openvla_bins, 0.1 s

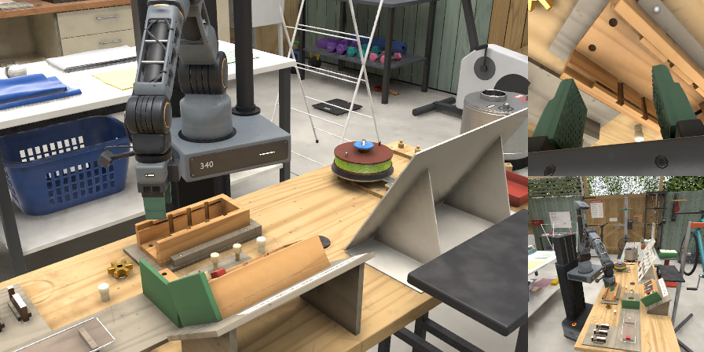R -209 58 1152, 2 91 41, 1 -41 91, 58. Base. Camera 630, -2 -91 -41

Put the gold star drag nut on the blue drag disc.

112 138 119 128 114 122 158 128 128 128
